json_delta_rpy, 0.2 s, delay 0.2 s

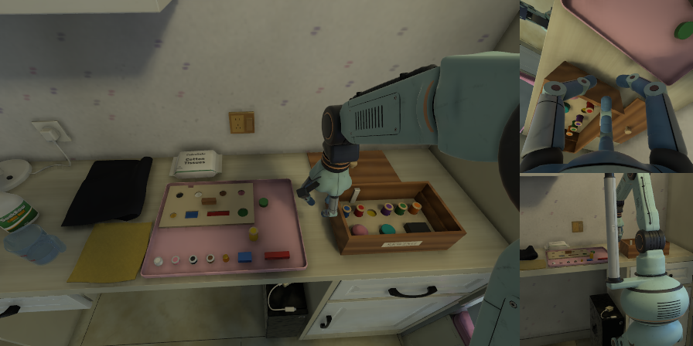R 425 26 114, 2 -1 -100, 100 7 2, 34, tips 0 -25 146, 22 12 147, -21 12 146. Base. Head -3 46. Camera 57 206 617, 70 -3 -72, -5 -100 0

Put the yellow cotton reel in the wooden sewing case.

{"arm": {"position": {"x": -6.5, "y": 46.1, "z": -7.4}, "rotation": {"roll": 0.0, "pitch": 0.4, "yaw": -0.9}}}
